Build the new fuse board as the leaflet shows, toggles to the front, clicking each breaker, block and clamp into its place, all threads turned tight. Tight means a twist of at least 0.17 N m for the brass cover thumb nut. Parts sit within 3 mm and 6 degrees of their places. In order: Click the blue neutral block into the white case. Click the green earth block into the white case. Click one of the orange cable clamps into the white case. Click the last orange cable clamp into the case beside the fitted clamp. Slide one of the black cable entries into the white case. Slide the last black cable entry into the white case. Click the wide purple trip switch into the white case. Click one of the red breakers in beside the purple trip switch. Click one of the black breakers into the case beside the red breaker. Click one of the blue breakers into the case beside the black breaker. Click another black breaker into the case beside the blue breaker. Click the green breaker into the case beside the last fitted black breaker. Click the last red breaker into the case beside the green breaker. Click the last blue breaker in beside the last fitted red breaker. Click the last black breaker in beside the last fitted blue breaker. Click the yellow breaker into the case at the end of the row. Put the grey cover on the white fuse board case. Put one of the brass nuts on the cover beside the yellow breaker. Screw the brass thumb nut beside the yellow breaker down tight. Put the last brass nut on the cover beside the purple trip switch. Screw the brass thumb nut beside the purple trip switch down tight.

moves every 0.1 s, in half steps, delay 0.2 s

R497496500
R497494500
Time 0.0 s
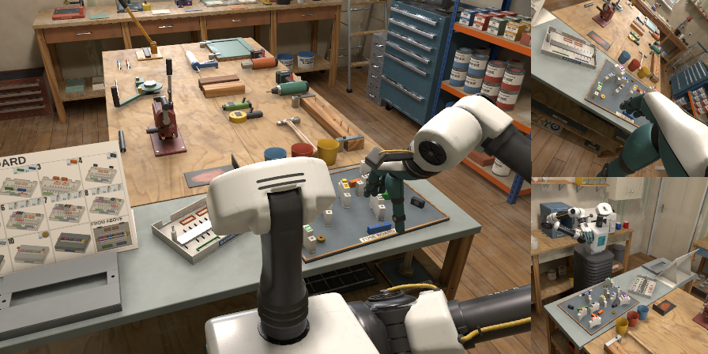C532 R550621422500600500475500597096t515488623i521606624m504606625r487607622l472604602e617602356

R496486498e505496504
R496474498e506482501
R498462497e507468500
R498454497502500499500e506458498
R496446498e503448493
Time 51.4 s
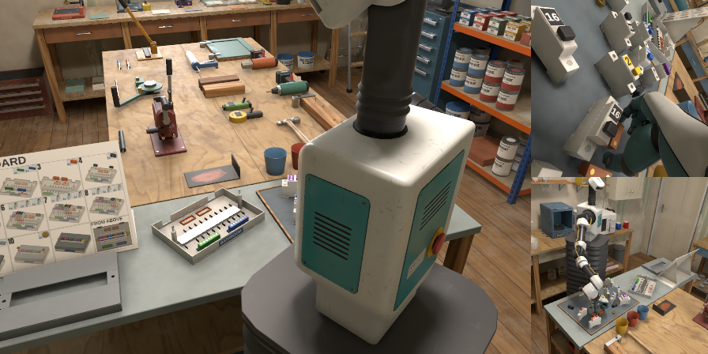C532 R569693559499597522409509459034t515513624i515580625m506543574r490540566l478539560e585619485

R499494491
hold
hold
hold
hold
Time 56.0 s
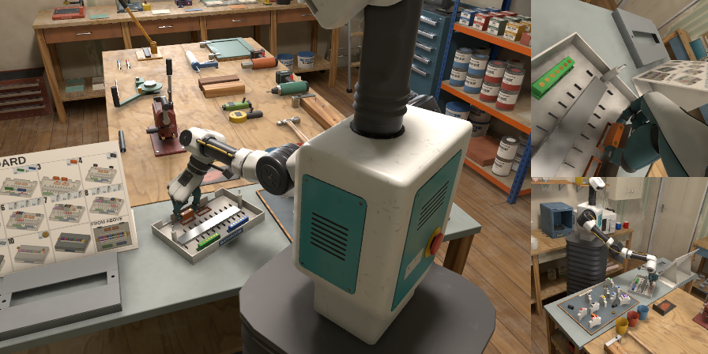C532 R437691515492598521428509431021t516523624i516572625m506545563r490543556l478542551e505624464

hold
hold
R502498499
R503500500
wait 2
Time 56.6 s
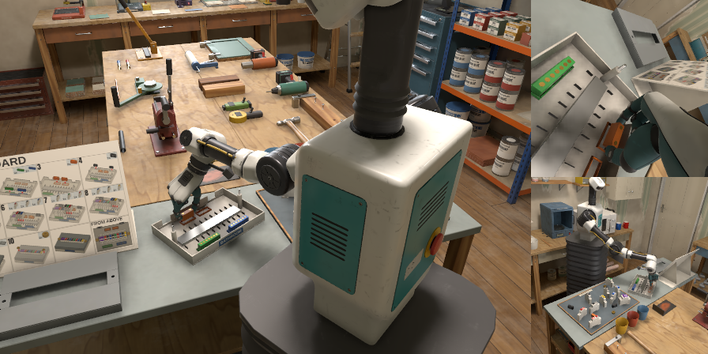C532 R437691515492598521428509431021t516523624i516572625m506545563r490543556l478542551e505625464

hold
R503496498 B500500501
R510496503500502500500 B500500504
R519496509500504500500 B500500509
R528496515500506500500 B500500513
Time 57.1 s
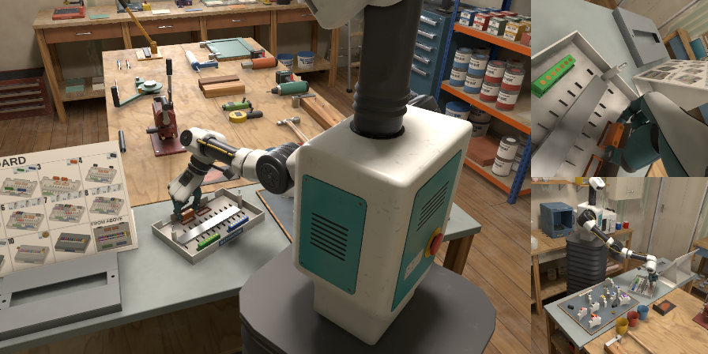C532 R437691515492598521428509431021t516523624i516572625m506545563r490543556l478542551e505624465

R533496519500508500500 B500500516
R537496521500508500500 B500500518
R535496519502506499500 B500500518
R532496517502506499500 B500500515
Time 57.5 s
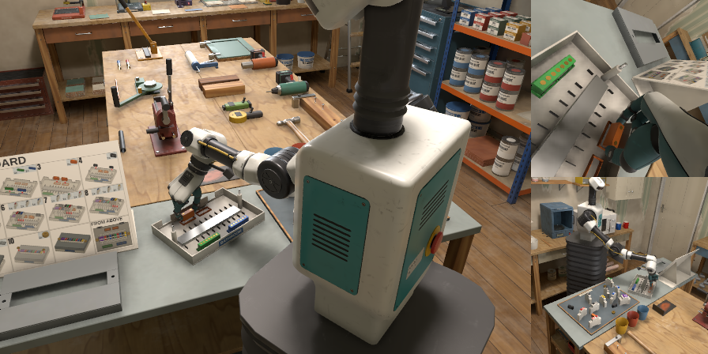C532 R437691515492598520428509431021t516523624i516572625m506545563r490543556l478542551e506628465

R523496511500506500500 B500500512
R515496507 B500500507
hold
hold
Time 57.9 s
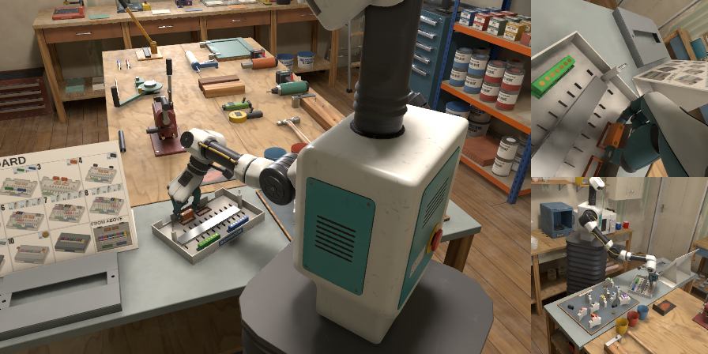C532 R437691515492598521428509431021t516523624i516572625m506545563r490543556l478542551e507631464

hold
R500506497501502502500
R502514496501502504500
R502522496501502504500
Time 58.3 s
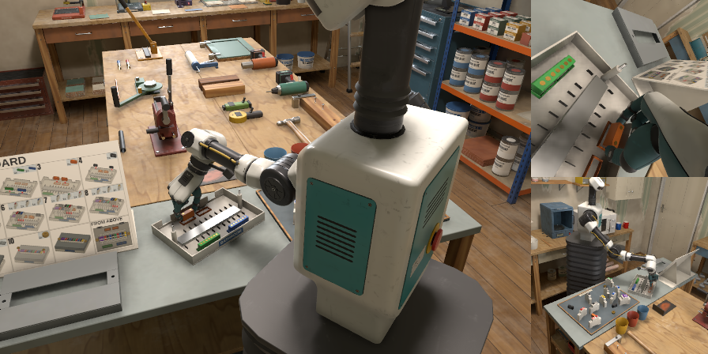C532 R437691515492598521428509431021t516523624i516572625m506545563r490543556l478542551e507632465

R502522496
R502528496t504523494
R504528495
R504528495
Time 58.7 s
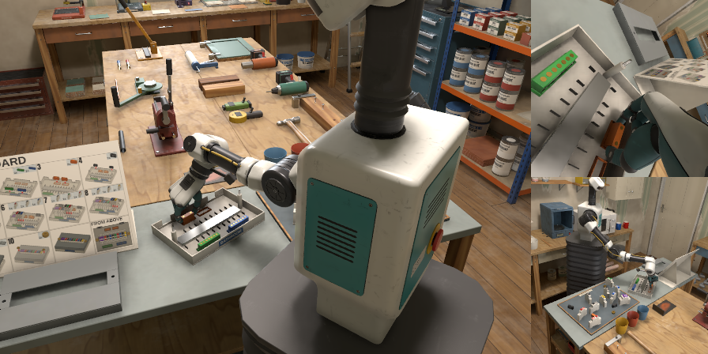C532 R437694515490597521427507432021t515522624i516571625m506545563r490543556l478542551e508632465

R505526497t502524494
hold
hold
R505516497
R503506498
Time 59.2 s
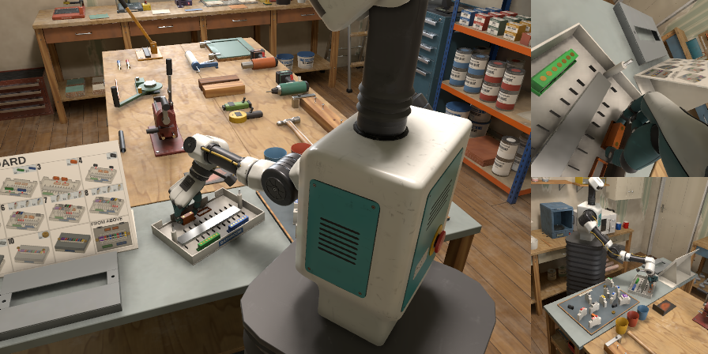C532 R437695515489597522427507432021t515522624i516570624m506545563r490543556l478542551e507631465

R503498498
R503490498
R503490498
hold
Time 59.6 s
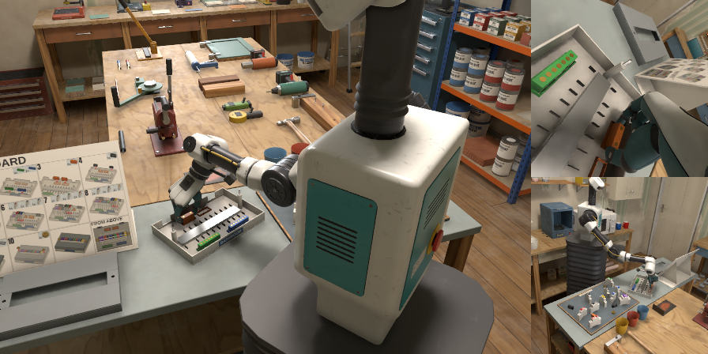C532 R437695515490597521427507432021t515522624i516571625m506545563r490543556l478542551e508632465

hold
R500494497t501512498i501488498
Rt500499500i500499500
R500496497t500498500i500502500
Rt500496500i500504500
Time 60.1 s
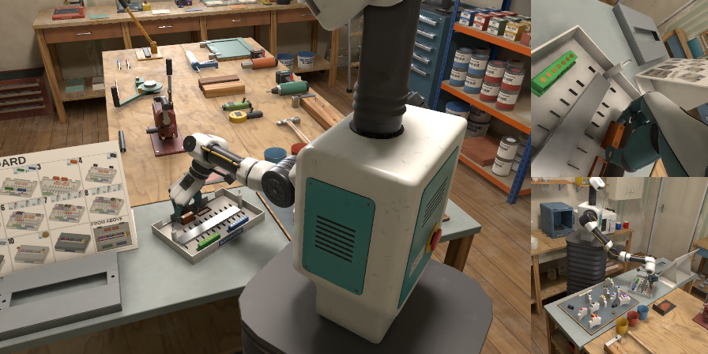C532 R437694515490597521427507432021t515522624i516572625m506545563r490543556l478542551e508633464

R500498497t500493500i500506500m500499503r500499502l500499501
R500496497t500494500i500506500m500499507r500497503l501497503
R500486497t500497500i500502500m500498507r500498506l500499504
R500470497m500500506r500499504l500499503
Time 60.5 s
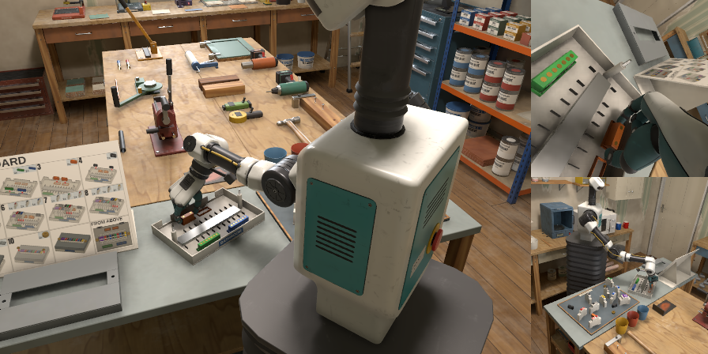C532 R437694515490597521427507432028t515517625i516576625m506545564r490543556l478542551e508632465

R502452496m500500504l501500505
R502436496m500500503r500500502
R500426497r500500502l501500504
R500426497m500500501r500500502l500500502
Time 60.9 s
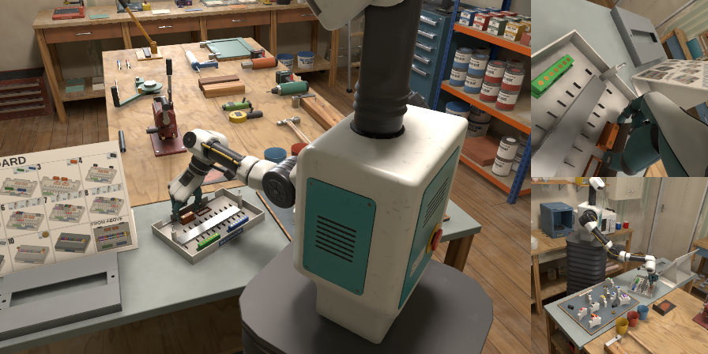C532 R437690515490597521427507432032t515514625i516579625m506544572r490540562l478539556e508633464

R500436497r500500502
R500454497r500500502
R500476497
R500490497r500500501
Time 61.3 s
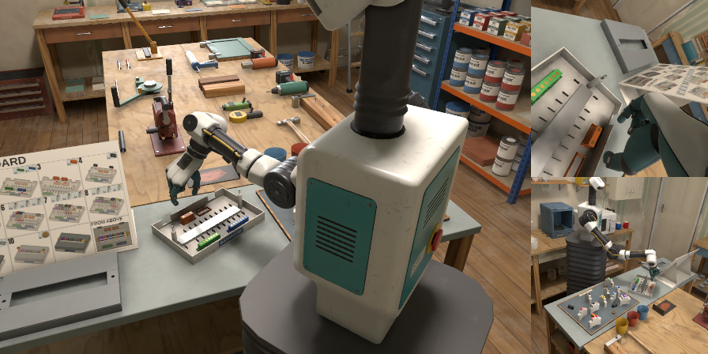C532 R437676515490597521427507432032t515514625i516579625m506543574r490540564l479539559e509633465

hold
hold
R500496497
hold
R499496496
hold
R499496496
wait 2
R516496501500510500500t500512500i499489500
R535496507500524500500t500510499i500491499m500500499r500500499l500500499
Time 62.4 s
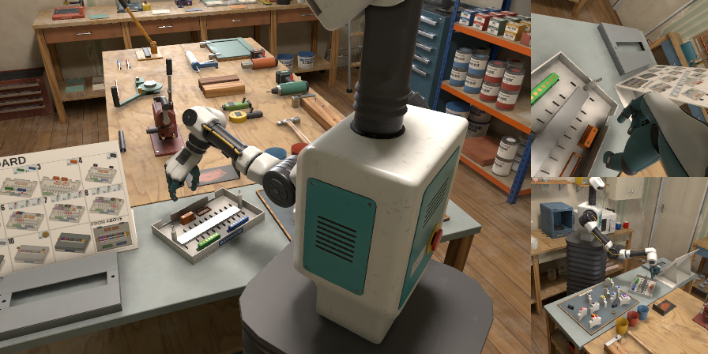C532 R437674515490597521427507432032t515514625i516579625m506543574r490540566l479539560e508633465

R562496518500540503500t500503500i500497500m500500501r500500501l500499500
R579494525498552504500t500504500i500496500m500500501
R591496529498560504500t500503500i500497500r500500501
R594496529498564504500t500502500i500497500
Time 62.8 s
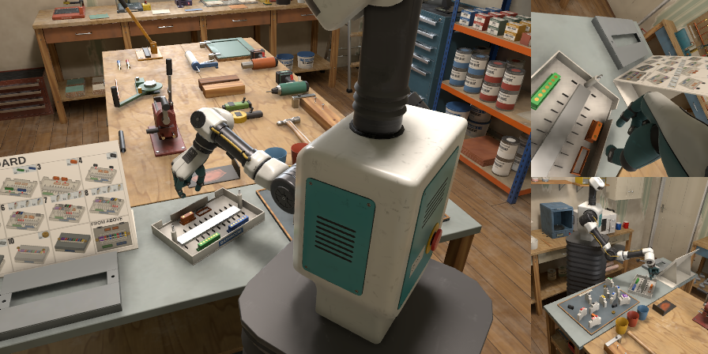C532 R443673517493597522418507444019t515523624i515571625m506543574r490540566l478539559e515638464

R597496529499564506500t501517496i502484496m500500498r500500498l501501499
R598496531499566506500t500501500i500499500m500501500r500500499l501501500
R598496531501566504500t501510498i501491498m500500499r500500499l500500499
R598496531501566504500t500493502i499507502m500500501r500500501l500500501
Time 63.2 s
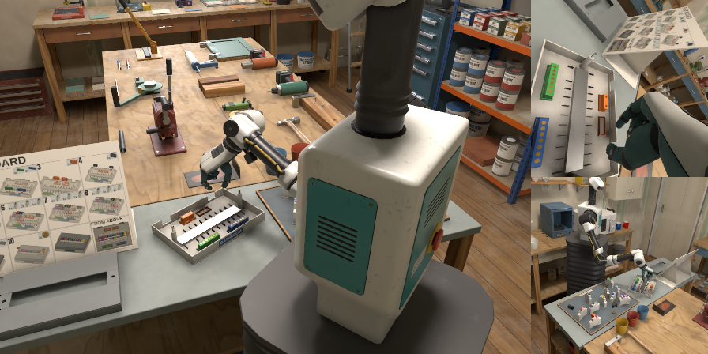C532 R462673523499597522402503483010t515529624i516565624m506543574r490540566l479539559e536648463

R598494531501566504500
R598496531501566504500
R598496531502566503500
R598496531502566503500
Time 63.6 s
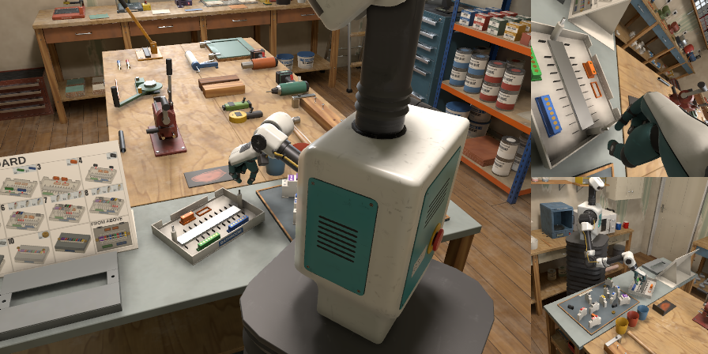C532 R482673530506598521404500528010t515529624i516565625m506543574r490540566l479539560e557650463

R596496532503568505500
R596496532505568504500
R596496532504568502500
R596496532504566502500
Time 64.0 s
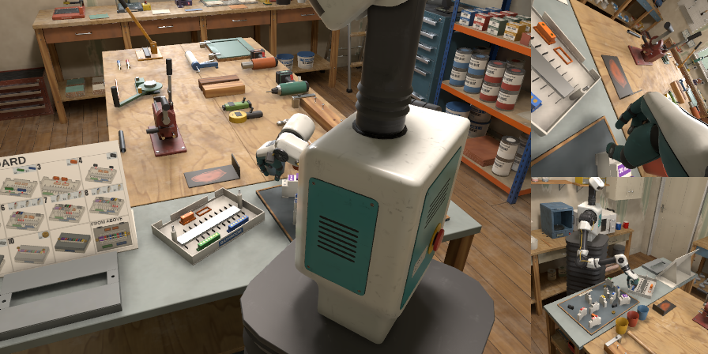C532 R502673536512598518426497568013t515527625i516567625m506543574r490540566l479539560e575647464

R596496532504566502500
R598496534506566501500
R598496534504568499500
R598496534504568499500
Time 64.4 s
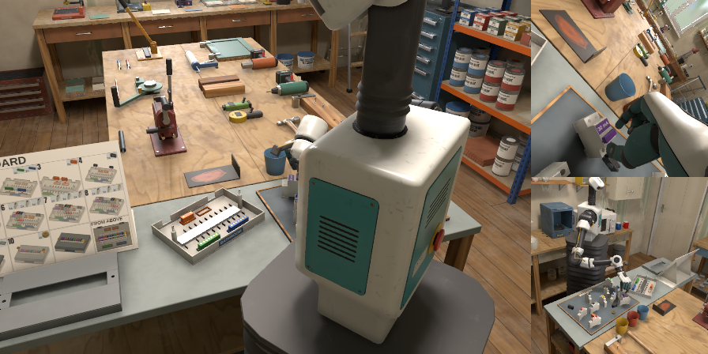C532 R522672543517598514464493593013t515527625i516567625m506543574r490540566l479539560e587639467

R596496535504566499500
R598496534506566498500
R599496533505568497500
R598496534503568498500
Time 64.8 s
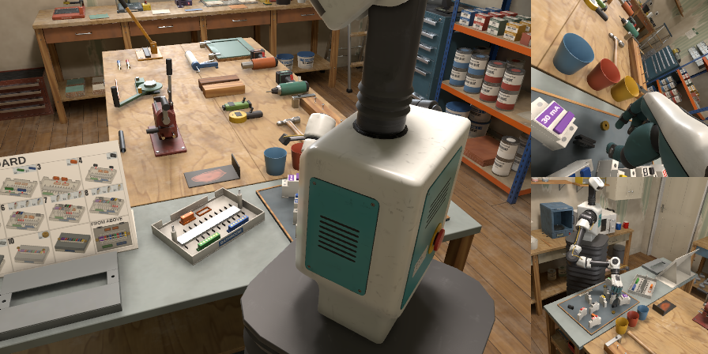C532 R542672550522597508509490599013t515527625i516567625m506543574r490540566l479539560e593632471

R598496534503568498500
R598496534505566497500
R594496532504562495500
R584494529502556496500
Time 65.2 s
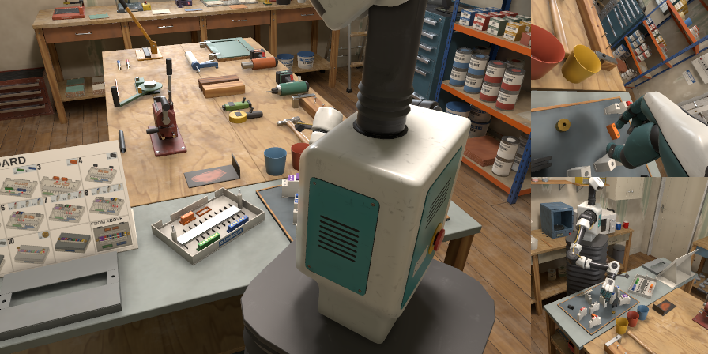C532 R562672557524597500552487584013t515527625i516567625m506543574r490540566l479539560e592628476

R565496520502544496500
R542496512502530496500
R521498505500516497500
hold
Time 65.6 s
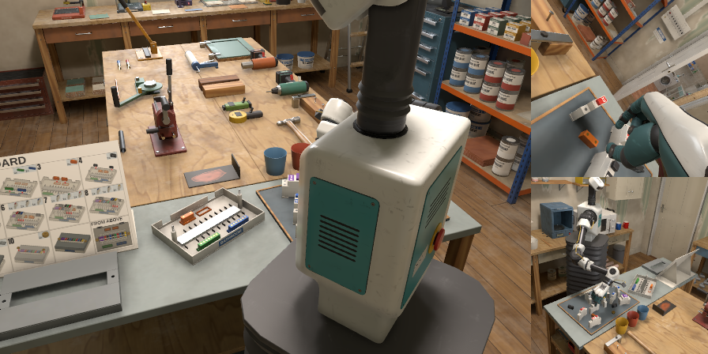C532 R579672563525597492580484558013t515527625i516567625m506543574r490540566l479539560e586627480

hold
R499496496
hold
hold
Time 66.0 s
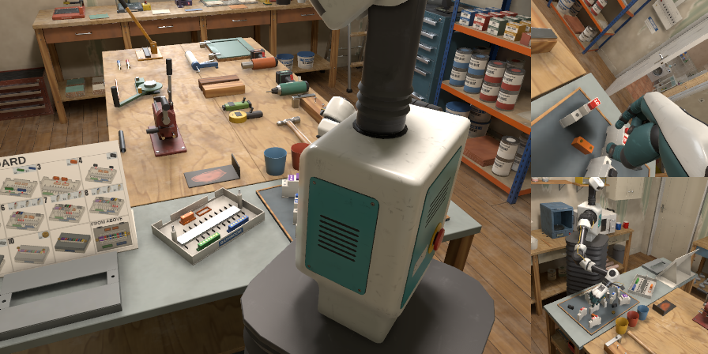C532 R582672563525596490584483552013t515527625i516567625m506543574r490540566l479539560e584628481

R500512500
R500528500503500500500
R497550500
R499564498
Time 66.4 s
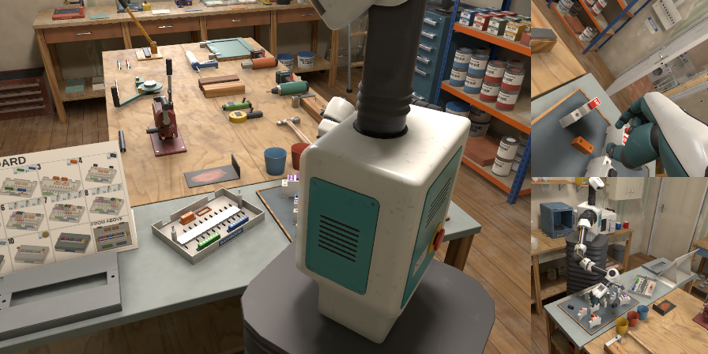C532 R582672563525596490584483552013t515527625i516567625m506543574r490540566l479539560e583628481

R499570498
R499564498
R499550498
R499536496
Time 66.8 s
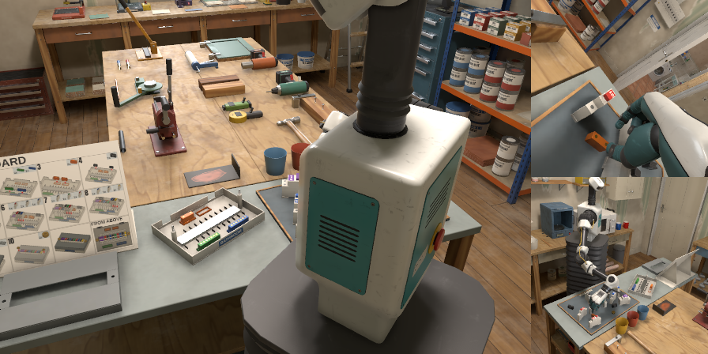C532 R582685564525596491584483552013t515527625i516567625m506543574r490540566l479539560e577634478

R499516496
hold
R499496498
hold
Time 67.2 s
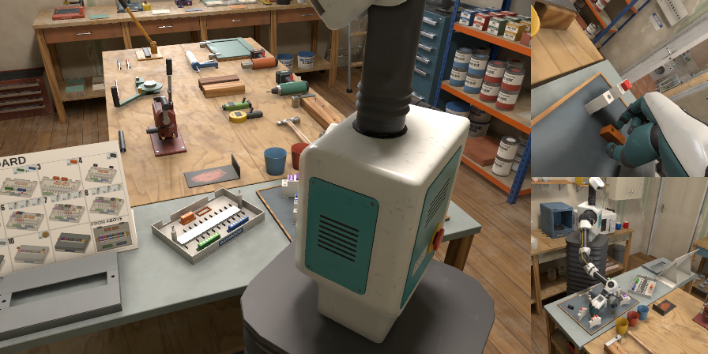C532 R582693564525596491584483552013t515527625i516567625m506543574r490540566l479539560e572637477

hold
Rt500507500i500495500
hold
Rt500507500i500495500
Rt499506500i500495500
Rt499506500i500495500
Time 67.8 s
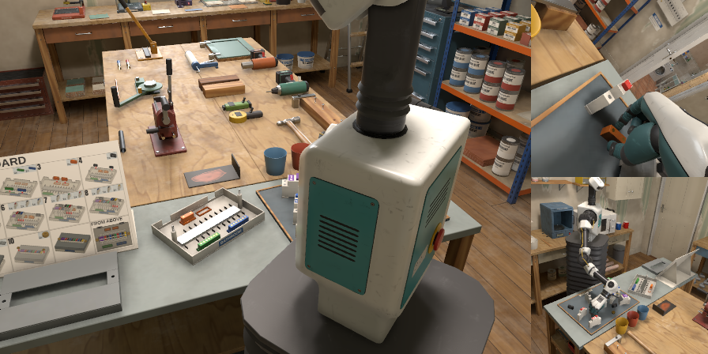C532 R582693564525596491584483552007t515532625i516563626m506543574r490540566l479539560e572637477

Rt500505498i500495498
Rt502513495i502487495m500500498r500500497l500500498
Rt503522491i504479491m500500497
R499486496t503525490i504478491m500500497r500500497l501500497
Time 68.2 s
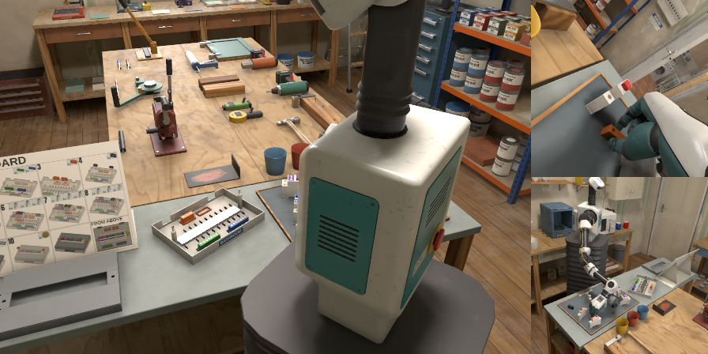C532 R582693564525596491584483552002t515535625i515561626m506543574r490540566l479539560e572637477

R499466496i504477491m500500497r500500497
R499436498t503524490m500500497r500500497l501501497
R502408499m500500497r500500497
R484400494500494500500i503478490m500500497r500500497l500500498
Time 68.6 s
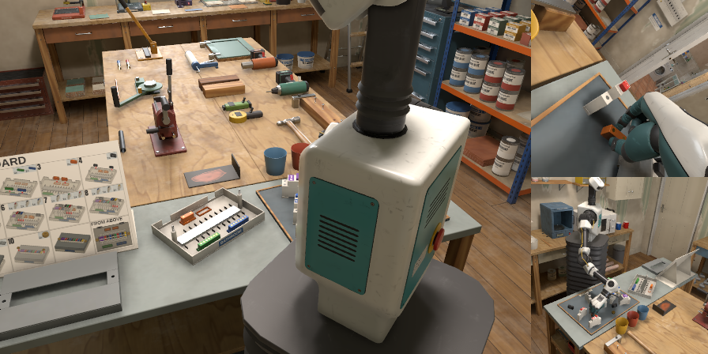C532 R581691564525596491584483552000t515536624i516559625m506544571r490540563l479539557e574636477

R454408486498482501500m500500497r500500497l500500498
R418434477498470501500
R392466471498460501500t508522491i495478490m500500497r500501498l500501498
R378490469497456502500t512520491i494479489m500500497
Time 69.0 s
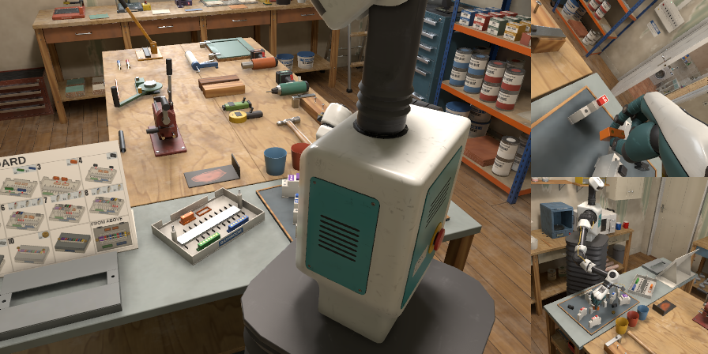C532 R578674563525596493581483556000t512538624i525557625m506544567r490540559l479540554e583630479

R372498468497454502500t509520492i496479491m500501498
R373498470498454501500t508523491i502477490m500501498r499501499l500501499
R373498470498452501500t503525490
R373496470498452501500
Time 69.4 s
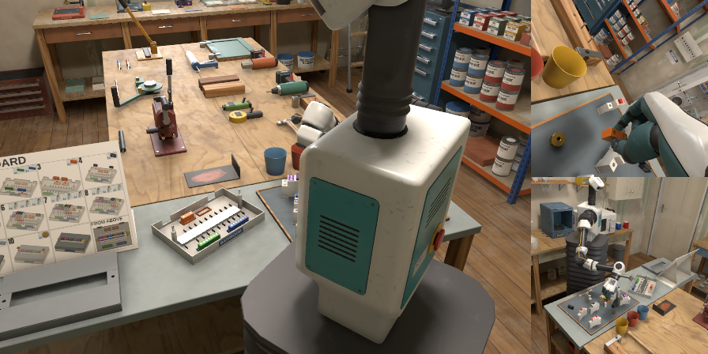C532 R556670558526597499562485577000t512536624i516558625m506544564r490541557l479541552e578636475

R376496467497454502500t502525490r500502499
R376498467497454502500
R378498469498454501500
R375498469498452501500t507522492
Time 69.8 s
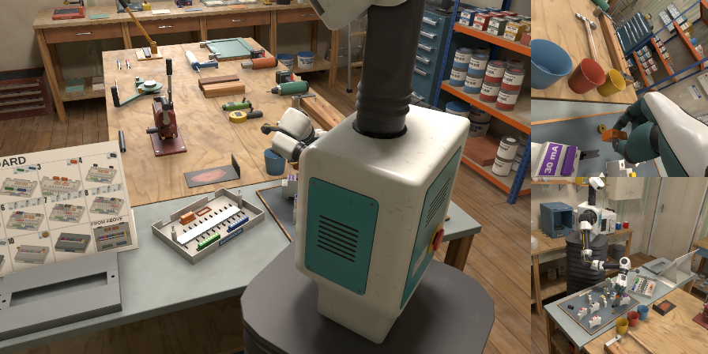C532 R530670552524597506534486593000t508537623i517558625m506545562r490542556l478542551e563646468

R376498470498454501500
R375498469498454501500
R378498469498454501500
R378496469498452501500
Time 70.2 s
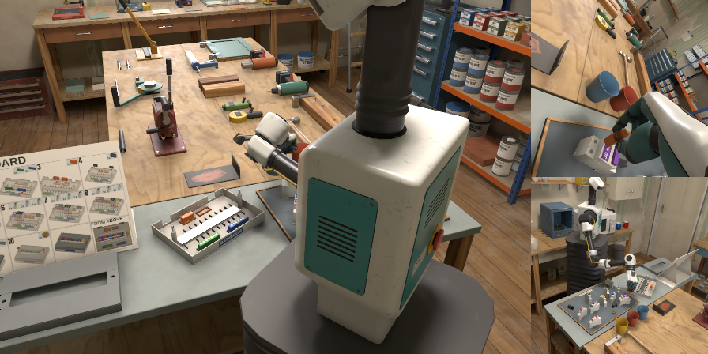C532 R506670547521597511503488599000t503539622i518556625m506545562r490543556l478542551e547651461

R378496469498452501500
R375496469498452501500
R378498469498454501500
R378498469497454500500
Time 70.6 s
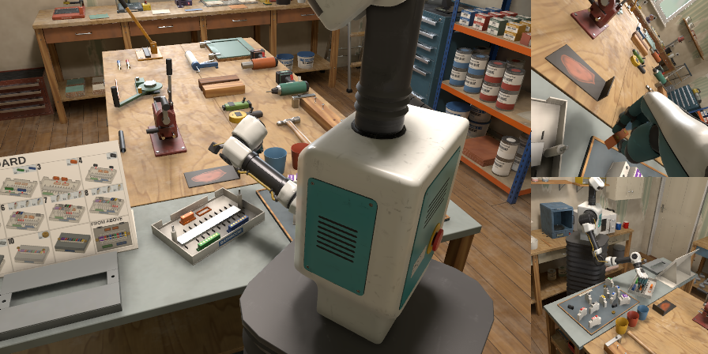C532 R481670542517597516471489595000t502539622i518556625m506545562r490543556l478542551e531651455

R378496469497454500500
R379496471497454500500
R379496471498452501500
R380496470498454501500
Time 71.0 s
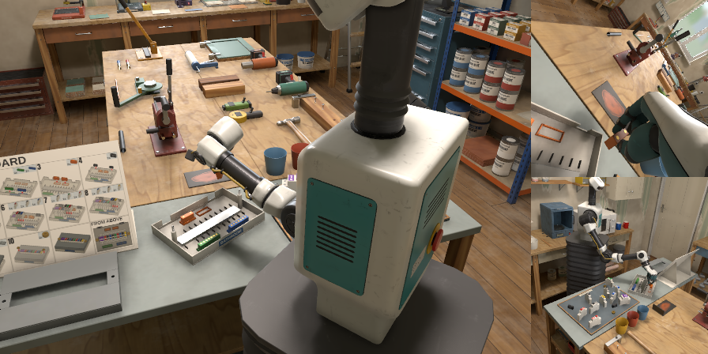C532 R456670536512597519442491581000t501539622i518556625m506545562r490543556l478542551e516646452

R388496469498456501500
R407496475498464501500
R431498483498474501500
R459498487500484500500
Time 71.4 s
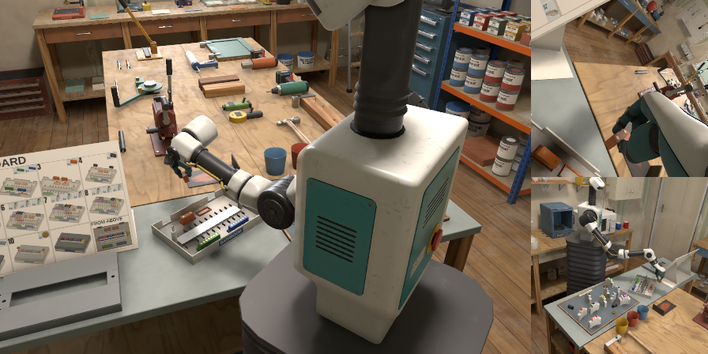C532 R431670531506598521420493559000t501539622i518556625m506545562r490543556l478542551e504637452

hold
R498496497
hold
hold
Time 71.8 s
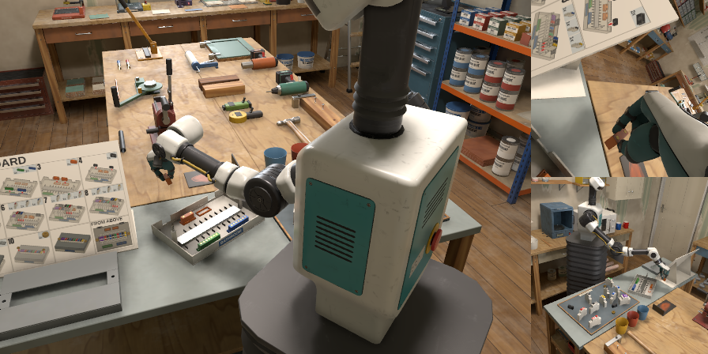C532 R421670529504598521413493548000t501539622i518555625m506545562r490543556l478542551e498631454

hold
B498507491
B496520476
R500494490500500500500 B495533460
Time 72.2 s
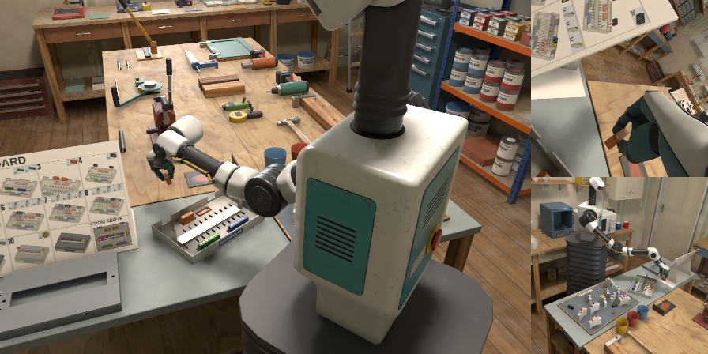C532 R422670529504598521413493548000t501539622i518555625m506545562r490543556l478542551e498631454

B493541450
B492546445
B493546445
B494539452
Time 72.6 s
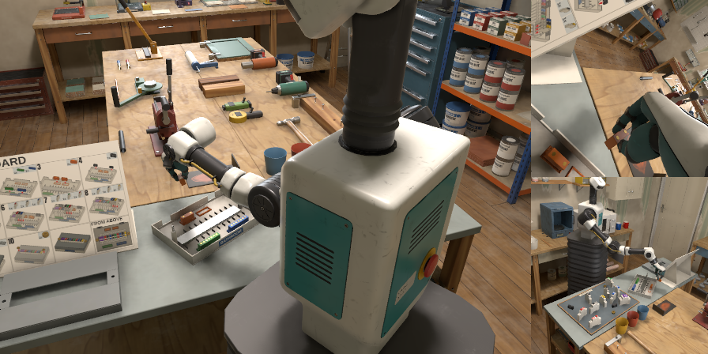C532 R434670527506598520420493559000t501539622i518555625m506545562r490543556l478542551e500632444

R505502511 B495530462
B497516479
hold
hold
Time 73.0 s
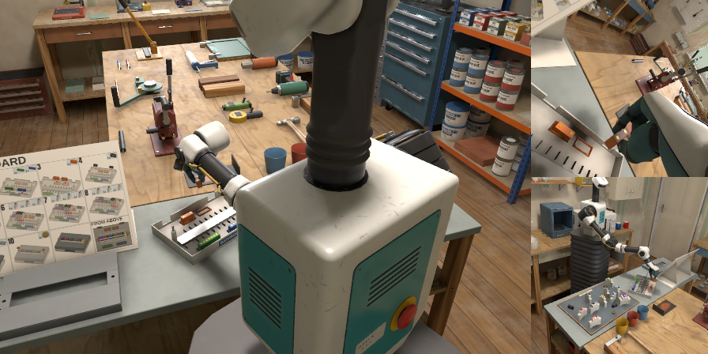C532 R445670524509598519428493569000t501539622i518555625m506545562r490543556l478542551e501631434

hold
hold
Rt510520493i502480490
hold
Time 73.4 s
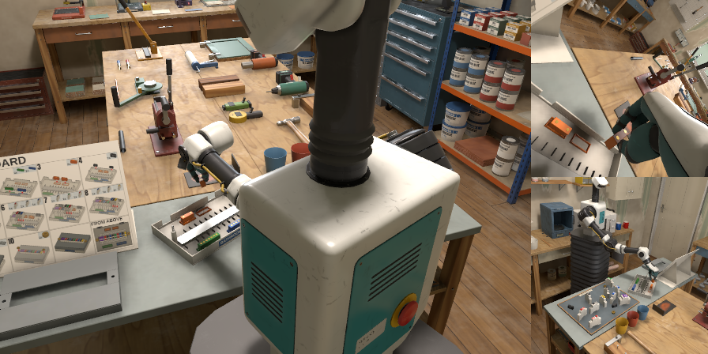C532 R447670526509598519428493569000t501539622i518555625m506545562r490543556l478542551e501631433

Rt516522492
hold
hold
hold
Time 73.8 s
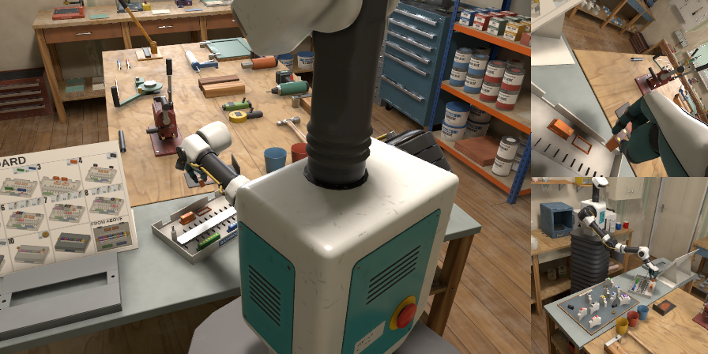C532 R446670525509598519428493569000t500540621i518554624m506545562r490543556l478542551e501631433

hold
R499510496
R502526496
R502550496502500499500
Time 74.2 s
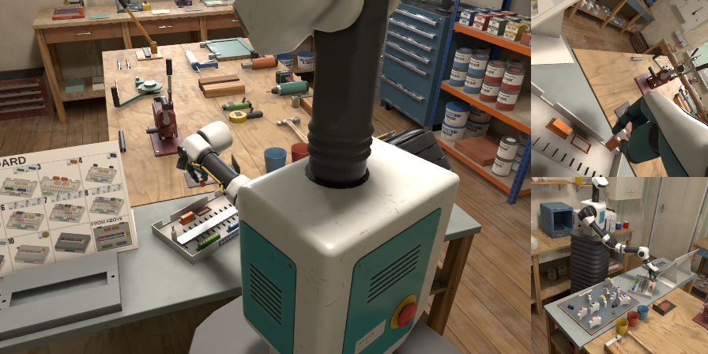C532 R447670525509598519428493569000t500540621i519554624m506545562r490543556l478542551e501631433

R503562498
R500570497
R500564497
R499550496
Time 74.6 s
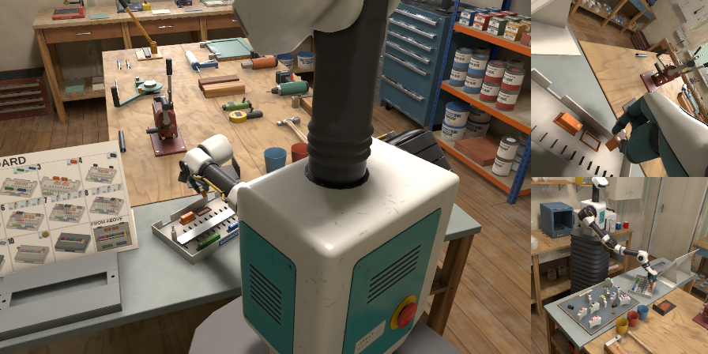C532 R447681525510598519428493569000t500540621i519554624m506545562r490543556l478542551e502632432

R500534497
R500516497
hold
hold
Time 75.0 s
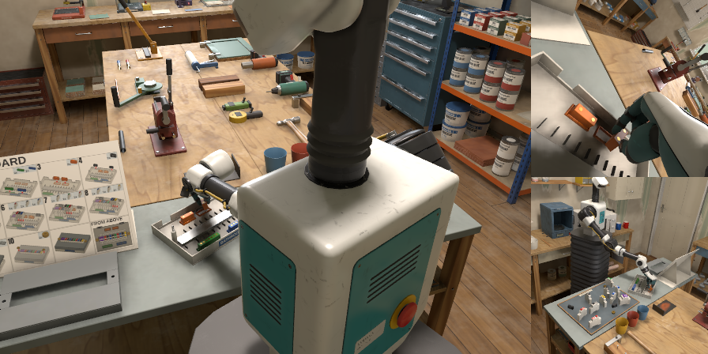C532 R447691525509598519428493569000t500540621i519554624m506545562r490543556l478542551e502631433

hold
R501494502491498509500
R503494505483496517500
R505500507483498514500
R503512500
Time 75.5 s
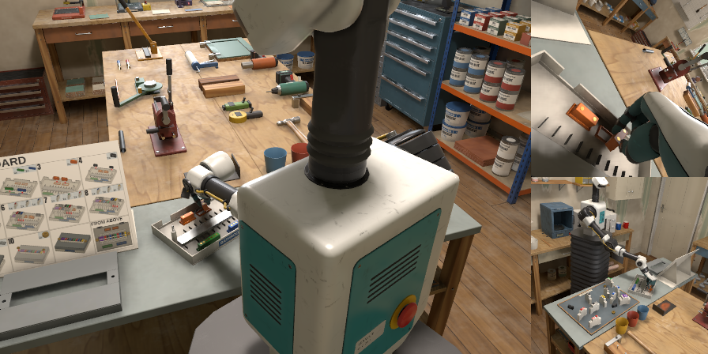C532 R447691525508598518428493569000t500540621i519554624m506545562r490543556l478542551e502631434

R500516497
R501516494
R503524493500500500500
R503526493
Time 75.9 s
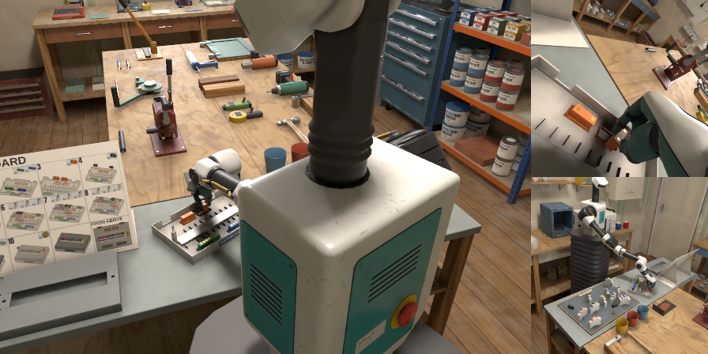C532 R447693526501599511428493569000t500540621i519553624m506545562r490543556l478542551e503628438

R504526495
hold
hold
hold
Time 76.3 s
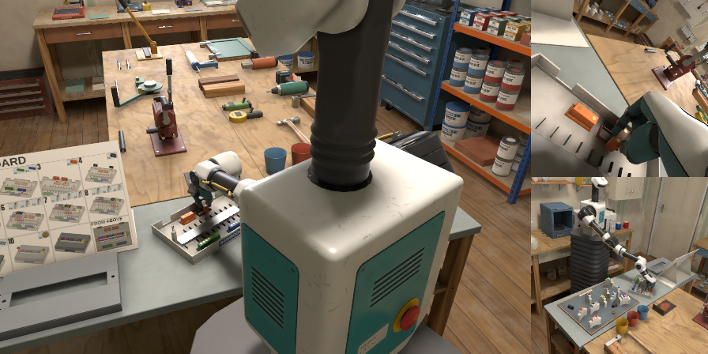C532 R447694526500599512428492569000t499540621i519551623m506545562r490543556l478542551e502626439

R501514494
R501504494
R501496494
R502490496
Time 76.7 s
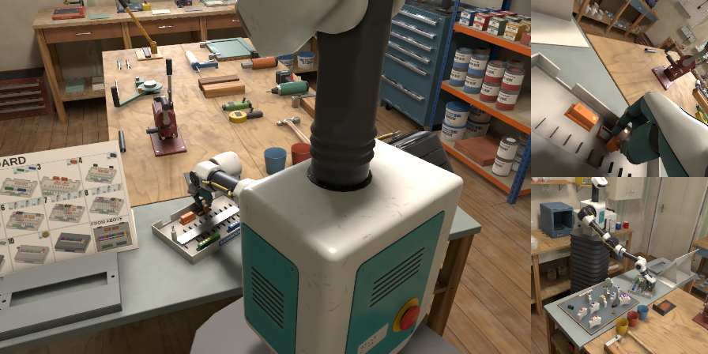C532 R447694526500599512428492569000t499539621i519551622m506545562r490543556l478542551e502626439

R502490496
hold
R501492494
hold
